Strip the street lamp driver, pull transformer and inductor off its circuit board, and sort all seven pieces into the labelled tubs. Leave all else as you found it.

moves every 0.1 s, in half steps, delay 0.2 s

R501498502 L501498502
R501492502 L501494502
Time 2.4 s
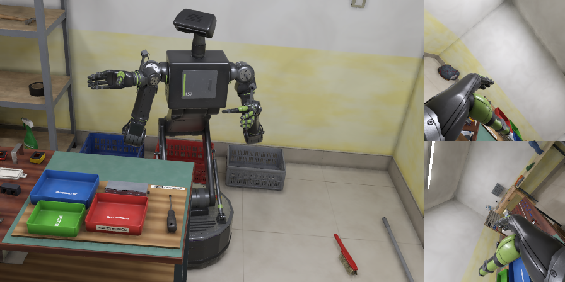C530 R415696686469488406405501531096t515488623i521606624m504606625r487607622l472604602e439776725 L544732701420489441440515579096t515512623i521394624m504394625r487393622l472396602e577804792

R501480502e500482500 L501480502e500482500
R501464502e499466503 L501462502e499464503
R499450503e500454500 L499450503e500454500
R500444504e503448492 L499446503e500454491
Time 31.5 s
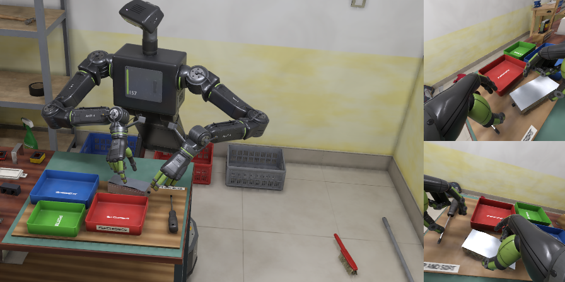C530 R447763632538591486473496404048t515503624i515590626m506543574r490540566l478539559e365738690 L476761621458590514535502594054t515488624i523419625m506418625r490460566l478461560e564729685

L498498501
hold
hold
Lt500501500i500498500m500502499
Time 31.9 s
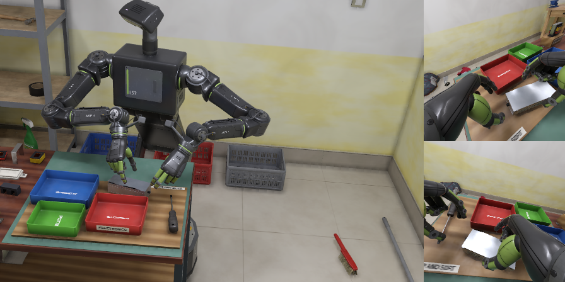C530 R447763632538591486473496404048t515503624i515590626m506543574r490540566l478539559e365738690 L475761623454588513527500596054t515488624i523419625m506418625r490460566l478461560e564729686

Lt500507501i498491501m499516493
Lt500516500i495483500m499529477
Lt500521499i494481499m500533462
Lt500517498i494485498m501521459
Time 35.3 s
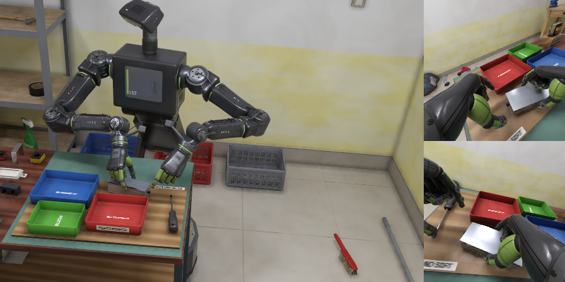C530 R447772632538591485472496404035t515513624i515583625m506544573r490540565l478539559e365743693 L475761624454588513527500596046t515495624i515411625m506456574r490460566l479461560e565729686

R499456503t500505500i500494500m500500497r500500497l500500498
R499454503t500506499i500494499m500500497l500500498
R499468503t500507499m500500497r500501498l500501498
R498484501t500507499
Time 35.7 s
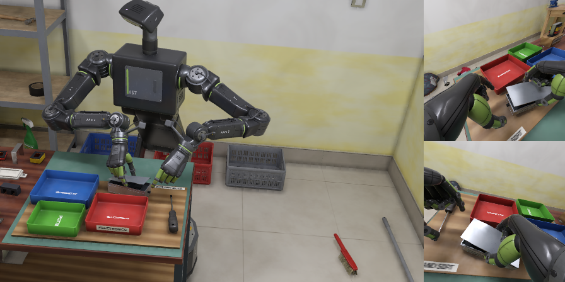C530 R447767632538591485472496404031t515515624i515578626m506544569r490540562l479540556e365740691 L475761624454588513527500596047t515495624i515411625m506456574r490460566l479461560e565729686

hold
Ri501496500r500501499
Ri501495500
R472496497501498502500 L485500506499500498500
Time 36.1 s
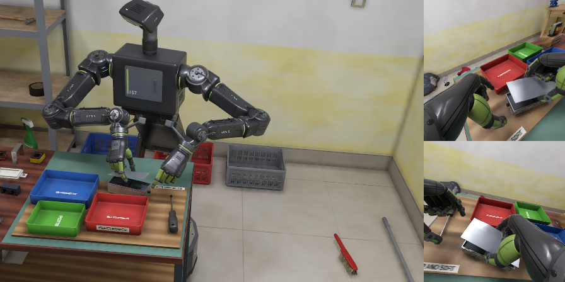C530 R447763632538591486472497404030t515516624i515577625m506544567r490541560l479541554e365738690 L475761624454588513527500596047t515495624i515411625m506456574r490460566l479461560e565729686

R431494486501494506500 L462502512497500493500
R404494479501490508500 L446504517498500490500
R396494475501488508500e431474532 L442502516497500488500
R396494475501488508500e436472534 L444504518495500489500
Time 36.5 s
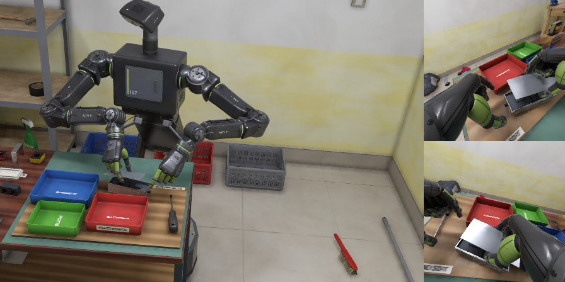C530 R441763630536592487474496404029t515516624i515577625m506544566r490541559l479541554e360737692 L472762624456589512527500596047t515495624i515411625m506456574r490460566l479461560e562730684

R399492478501488508500e443474535 L446504517496500491500
R401492477501490508500e452478534 L447504519496500491500
R401494477501490508500e456480534 L446504517498500490500
R403496477501490508500 L460502513497500493500
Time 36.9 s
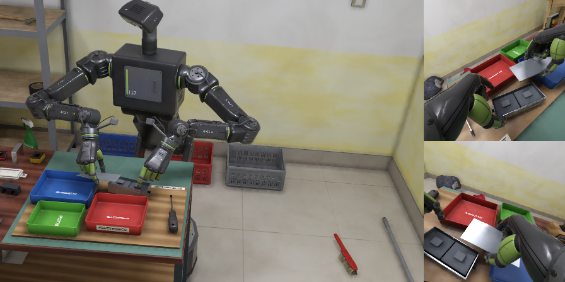C530 R418762625531594491483496402029t515516624i515577625m506544566r490542559l479541554e346732700 L460763627463592510527500596047t515495624i515411625m506456574r490460566l479461560e553734677

R408498479501490508500 L481500506498500496500
R426510484501492508500
R450524491500494504500
R476538495
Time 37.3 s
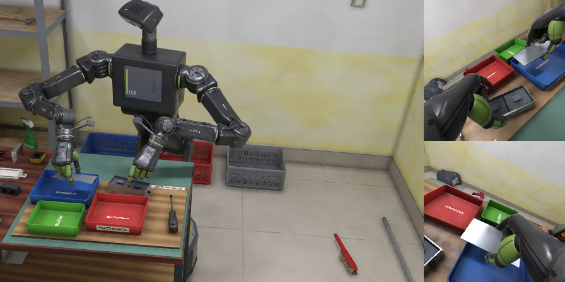C530 R397762619526596494490496401029t515516624i515577625m506544566r490542559l479541554e339728706 L452764630468594509527500596047t515495624i515411625m506456574r490460566l479461560e546737672

R491548500
R499554503
R502556504
R501540502
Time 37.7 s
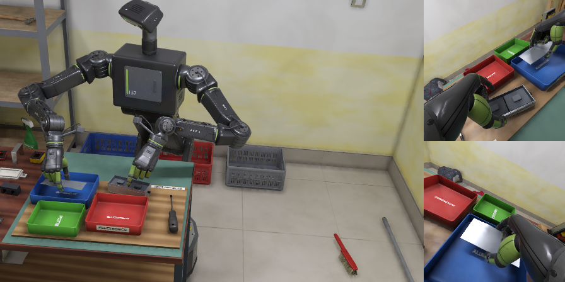C530 R390769618525597494493496400029t515516624i515577625m506544566r490542559l479541554e337731709 L452764630468594509527500596047t515495624i515411625m506456574r490460566l479461560e546737672

R501516502
hold
hold
hold
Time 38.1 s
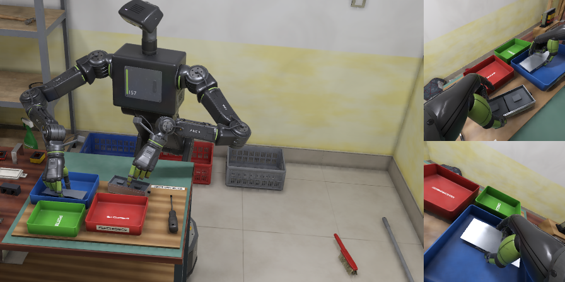C530 R390778618524597494493496400029t515516624i515577625m506544566r490542559l479541554e338735710 L452764629468594509527500596047t515495624i515411625m506456574r490460566l479461560e546737672

hold
L501498502
L503500501
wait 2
Rt501505500i500496500
Rt500503500i500498500
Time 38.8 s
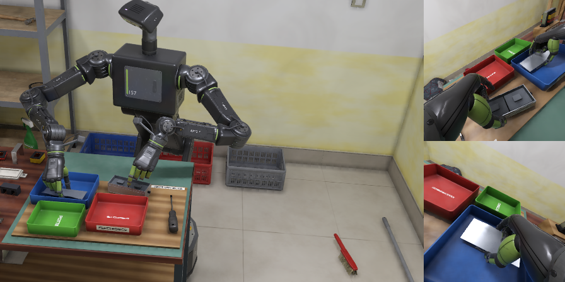C530 R390778618524597494493496400029t515516624i515577625m506544566r490542559l479541554e338735710 L452765629468594509527500596047t515495624i515411625m506456574r490460566l479461560e546737672

Rt500499500i500501500
Rt500498500i500502500
Rt500496500i500504500
Rt500491500i500509500m500500502r500500502l500500502
Rt500492500m500500505l500499504
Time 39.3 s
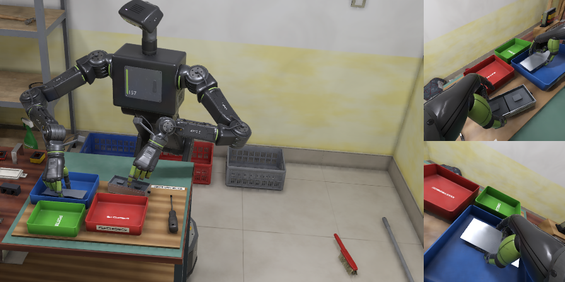C530 R390778618524597494493496400033t515514624i515579625m506544566r490542559l479541554e338735710 L452765629468594509527500596047t515495624i515411625m506456574r490460566l479461560e546737672

Rt500495500m500500506
Rm500500505r500500502l501498503
Rl501499502
Rr500500502
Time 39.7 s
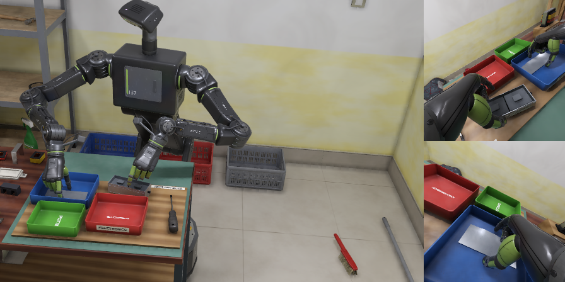C530 R390778618524597494493496400044t515506624i515587625m506543572r490541561l478540557e338735710 L452765629468594509527500596047t515495624i515411625m506456574r490460566l479461560e546737672

Rm500500501r499500502l500500501
hold
Rr500500502
hold
R501478502r500499501e498484494
R501448502r500499501
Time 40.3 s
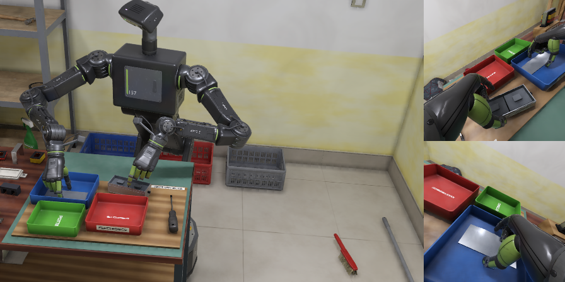C530 R390778618524597494493496400045t515506624i515587625m506543574r490541565l479539559e338735710 L452765629468594509527500596047t515495624i515411625m506456574r490460566l479461560e546737672

R501426502
R501420502 L501498502
R500438500
R501472502
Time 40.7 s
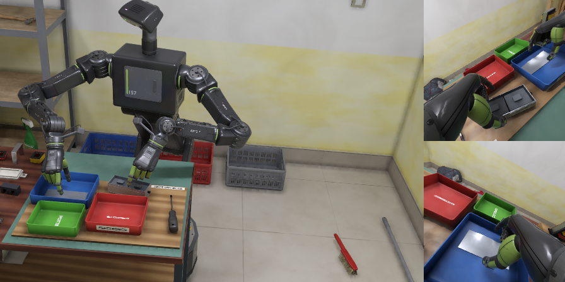C530 R390767618524597494493496400045t515506624i515587625m506543574r490540566l479539559e337730709 L452765629468594509527500596047t515495624i515411625m506456574r490460566l479461560e546737672

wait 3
Ri500501500
Rt500495501i500506501
Rt500489500i500512500
Rt500485499i500515499
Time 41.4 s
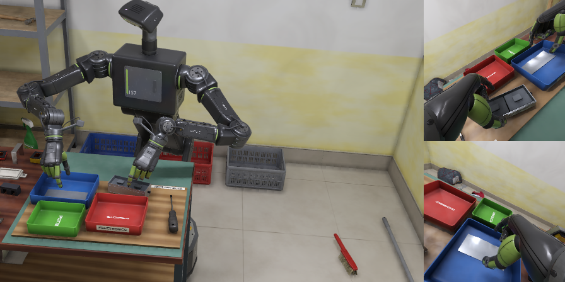C530 R390762618524597494493496400045t515506624i515588625m506543574r490540566l479539559e337727708 L452765629468594509527500596047t515495624i515411625m506456574r490460566l479461560e546737672

Rt500487498i500512498
hold
hold
hold
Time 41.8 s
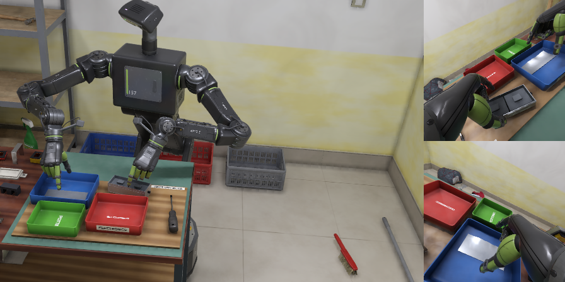C530 R390762618524597494493496400068t515491624i515604624m506543574r490540566l479539559e337727708 L452765629468594509527500596047t515495624i515411625m506456574r490460566l479461560e546737672

R503498503499496503500t500501500i500499500
R524500509497482508500t500511501i500488501
R546502515495464513500t500515501i500488501
R558504518492456517500t500514499i500489500
R559504520492456517500t500511492i500489489
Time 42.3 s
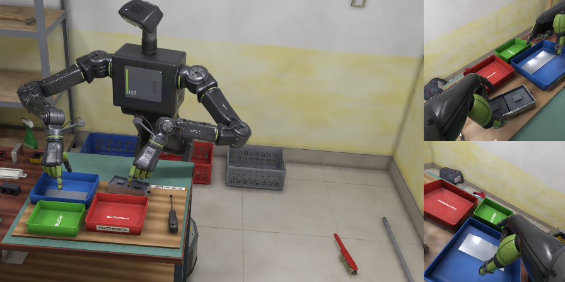C530 R392762618522597495499495400066t515491624i515601625m506543574r490540566l479539559e337727708 L452765629468594509527500596047t515495624i515411625m506456574r490460566l479461560e546737672

R559504520494456516500t501512485i501488484
R556504519494456516500t501510485i501489484e515492480
R557506521492454517500t501511489i501490491
R555504522492454517500t500507496i500499500
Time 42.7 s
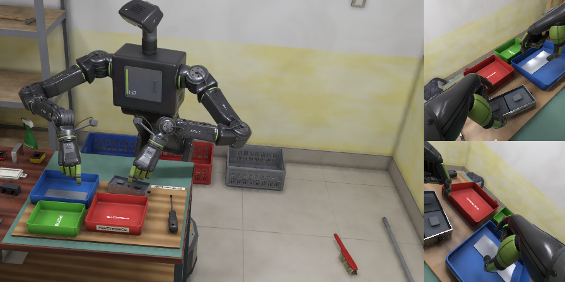C530 R404763622511599495531491405038t515510617i515582616m506543574r490540566l479539559e340727705 L452765629468594509527500596047t515495624i515411625m506456574r490460566l479461560e546737672

R557504521494456516500t500512496i501491496m500500498r500500498l500500499
R557504521494456516500t501504499i501496499m500500501r500500501l500500501
R557506521492456517500m500500501r500500501
R555504522492456517500m500500501r500500501l500500501
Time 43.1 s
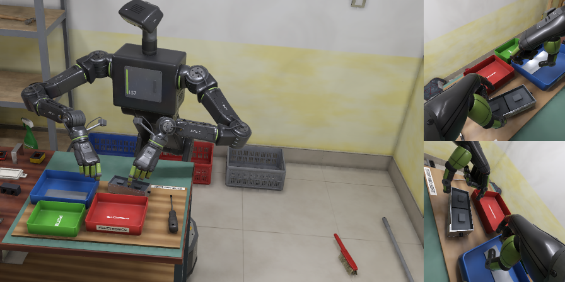C530 R416765626501600491562493422023t516521607i516575609m506543574r490540565l479539559e344726700 L452765629468594509527500596047t515495624i515411625m506456574r490460566l479461560e546737672

R555504522494456516500i500500501
R555504522494456516500t500507498i501490497m500500498r500500498l501500498
R555506522494454516500t500501500i500499500m500501500r499500500l501500500
R550506520494458516500t500499501m500500501r500500501e535488474
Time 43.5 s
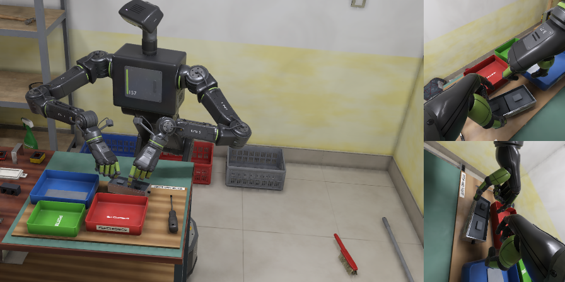C530 R428766630492598484584498446019t517523606i517571607m506543574r490540566l478539560e350725695 L452765629468594509527500596047t515495624i515411625m506456574r490460566l479461560e546737672

R532502514495474509500m500500501r500500501
hold
hold
Ri500501500
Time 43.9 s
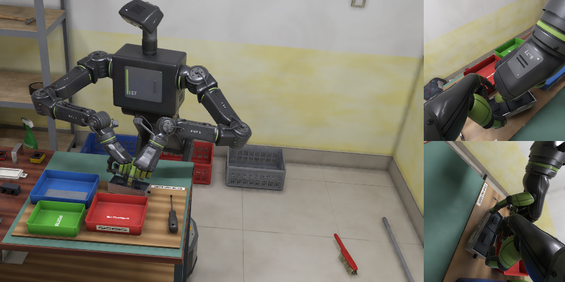C530 R438768633487596477596506472018t517524607i517569607m506544575r490540566l479539560e357723690 L452765629468594509527500596047t515495624i515411625m506456574r490460566l479461560e546737672

hold
hold
R501516502t500501500i500499500 L499518503t500501500i500499500
R502532504i500499500 L498538505499500498500e501510506
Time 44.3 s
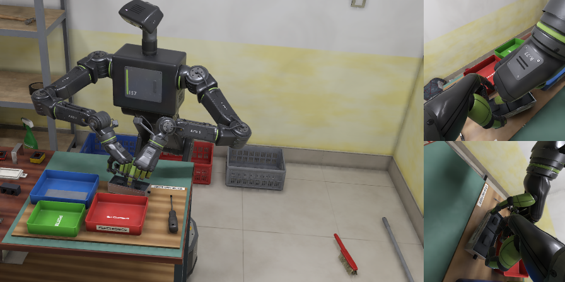C530 R438768633487596477596506472018t517524607i517570607m506544574r490540566l479539560e357724690 L452765629468594509527500596047t515495624i515411625m506456574r490460566l479461560e546737672

R502532504 L498544505
R501522502 L499534503
R499514503 L499518503
R499510503
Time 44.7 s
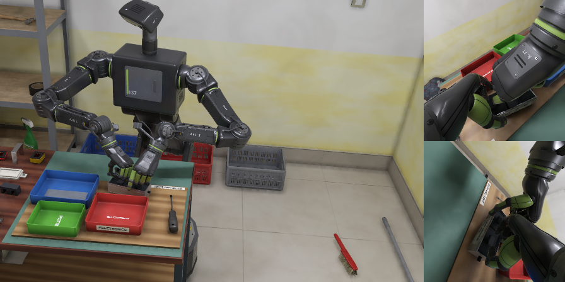C530 R438773633487596477596506472017t517524607i517569607m506544574r490540566l479539560e357726690 L452771630469595509527500596048t515496624i515410625m506456574r490460566l479461560e546739673

hold
hold
hold
hold
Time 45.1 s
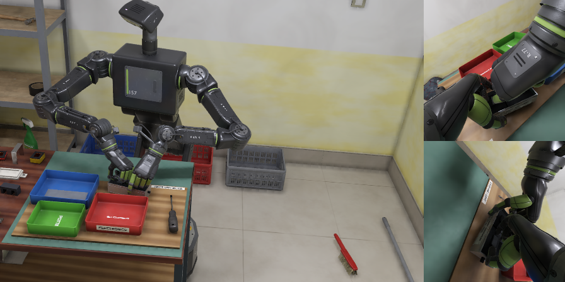C530 R438775633487596477596506472017t517525607i517569607m506544574r490540566l479539560e357728691 L452774630469595509527500596048t515496624i515410625m506456574r490460566l479461560e546740674

R499500503500500500500
Rt500499500
L496496502
hold
L499498503
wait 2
R499502503
R499504503
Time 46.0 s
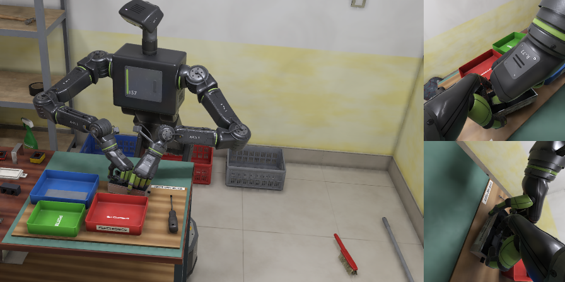C530 R438776633487596477596506472018t516524606i517569607m506544574r490540566l479539560e358727690 L452774630469595509527500596048t515496624i515410625m506456574r490460566l479461560e546740673

hold
Rt501500500
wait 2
Rt501505500i500496500 Lt500494500i500505500
hold
Ri500496500
Rt501501500i501496500 Lt500495500i500505500
Rt500498500i500496500 Lt500496500i500505500
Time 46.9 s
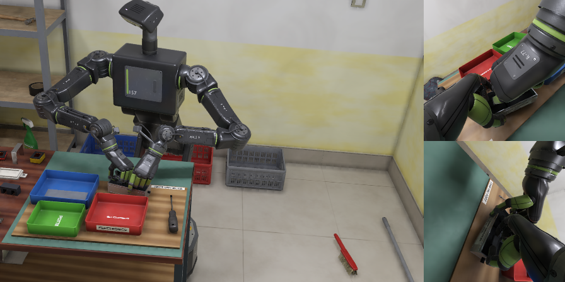C530 R438776633487596477596506472013t516527606i517566607m506543574r490540566l479539560e358728690 L452774630469595509527500596041t515491624i515414625m506456574r490460566l479461560e546740673

Rt501503499i501496499l500500499 Lt500496500i500505500
Rt502514495i502488494m500500497r500500497l500500498 Lt500501500i500499500
Rt503524489i504480488l501500497 Lt500483498i501518498m500500499r500500499l500500499
Rt503526486i505478485m500500497r500500497 Lt502464492i503536491m500500497r500500497l500500497
Rt503527485i505475484m500500497r500500497l501501497 Lt504451483i506549482l501500497
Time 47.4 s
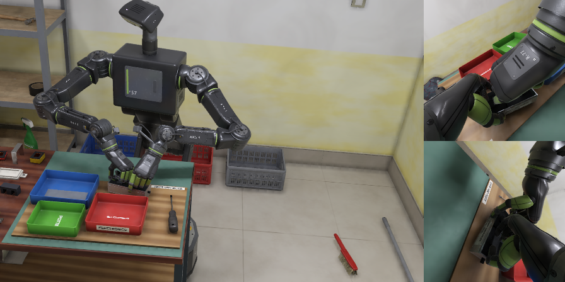C530 R438776633487596477596506472012t517527606i518564607m506543574r490540566l479539559e358728690 L452774630469595509527500596036t515488624i515417626m506456574r490460566l479461560e546740673

Rt503527485m500500497r500500497 Lm500500497r500500497
Rm500500497r500500497l500500498 Lt506450481i508550480m500500497r500500497l501499498
Rm500500497r500500497l500500498 Lt505451481m500500497l501500498
Li507551479m500500497r500500497l500500498
